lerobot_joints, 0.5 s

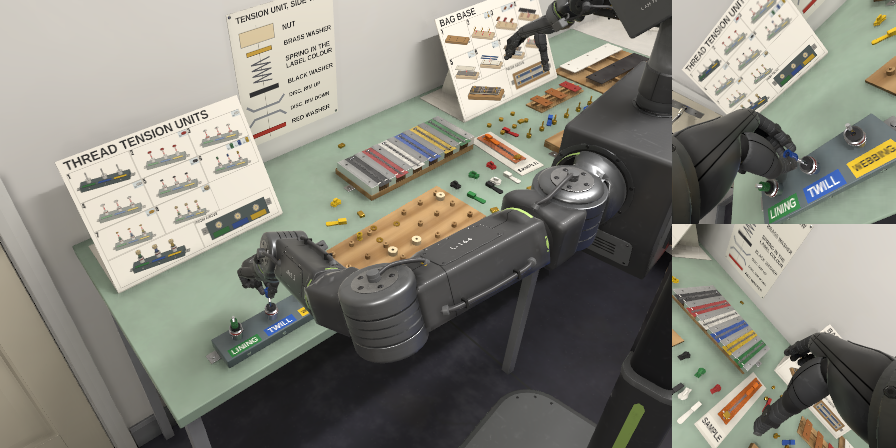R joints 34 91 -20 126 -103 71 -142, 442 -358 291, 0 0 -100, 100 0 0, 81, tips 13 -10 103, 18 89 104, 3 90 105, -11 90 102, -24 88 86. L joints 90 82 -113 101 68 -33 27, 502 425 98, 0 0 -100, -100 8 0, 5, tips 12 -30 105, 21 -48 106, 5 -48 105, -8 -35 50, -18 -34 45. Torso joints 778. Base. Camera -157 873 933, 54 -53 -65, -72 -69 -4
{"right_j1.pos": 34.3, "right_j2.pos": 90.6, "right_j3.pos": -20.3, "right_j4.pos": 125.9, "right_j5.pos": -103.4, "right_j6.pos": 71.2, "right_j7.pos": -141.9, "right_grip.pos": 100, "right_thumb_x.pos": 12.5, "right_thumb_y.pos": -10.4, "right_thumb_z.pos": 103.3, "right_index_x.pos": 17.7, "right_index_y.pos": 89.0, "right_index_z.pos": 104.3, "right_middle_x.pos": 3.3, "right_middle_y.pos": 89.6, "right_middle_z.pos": 105.3, "right_ring_x.pos": -10.5, "right_ring_y.pos": 89.9, "right_ring_z.pos": 102.2, "right_little_x.pos": -23.7, "right_little_y.pos": 87.8, "right_little_z.pos": 85.8, "left_j1.pos": 90.0, "left_j2.pos": 81.5, "left_j3.pos": -112.6, "left_j4.pos": 100.7, "left_j5.pos": 68.3, "left_j6.pos": -32.9, "left_j7.pos": 27.0, "left_grip.pos": 6, "left_thumb_x.pos": 12.2, "left_thumb_y.pos": -30.1, "left_thumb_z.pos": 104.8, "left_index_x.pos": 20.5, "left_index_y.pos": -47.6, "left_index_z.pos": 105.6, "left_middle_x.pos": 5.0, "left_middle_y.pos": -47.5, "left_middle_z.pos": 105.4, "left_ring_x.pos": -8.4, "left_ring_y.pos": -34.7, "left_ring_z.pos": 49.7, "left_little_x.pos": -18.4, "left_little_y.pos": -33.8, "left_little_z.pos": 44.8, "t1.pos": 778.5, "forward.pos": 0.0, "left.pos": 0.0, "turn_left.pos": 0.0}

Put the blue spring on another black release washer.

{"right_j1.pos": 34.2, "right_j2.pos": 90.7, "right_j3.pos": -20.3, "right_j4.pos": 125.9, "right_j5.pos": -103.4, "right_j6.pos": 71.0, "right_j7.pos": -141.9, "right_grip.pos": 100, "right_thumb_x.pos": 12.5, "right_thumb_y.pos": -10.3, "right_thumb_z.pos": 103.3, "right_index_x.pos": 17.8, "right_index_y.pos": 89.0, "right_index_z.pos": 104.3, "right_middle_x.pos": 3.3, "right_middle_y.pos": 89.6, "right_middle_z.pos": 105.3, "right_ring_x.pos": -10.6, "right_ring_y.pos": 89.9, "right_ring_z.pos": 102.2, "right_little_x.pos": -23.7, "right_little_y.pos": 87.8, "right_little_z.pos": 85.8, "left_j1.pos": 92.7, "left_j2.pos": 80.6, "left_j3.pos": -117.5, "left_j4.pos": 100.2, "left_j5.pos": 67.0, "left_j6.pos": -30.7, "left_j7.pos": 28.9, "left_grip.pos": 0, "left_thumb_x.pos": 12.8, "left_thumb_y.pos": -36.6, "left_thumb_z.pos": 102.4, "left_index_x.pos": 19.6, "left_index_y.pos": -44.1, "left_index_z.pos": 104.4, "left_middle_x.pos": 4.9, "left_middle_y.pos": -44.6, "left_middle_z.pos": 104.2, "left_ring_x.pos": -8.5, "left_ring_y.pos": -34.8, "left_ring_z.pos": 49.7, "left_little_x.pos": -18.2, "left_little_y.pos": -33.8, "left_little_z.pos": 44.7, "t1.pos": 779.1, "forward.pos": 0.1, "left.pos": 0.0, "turn_left.pos": 0.0}
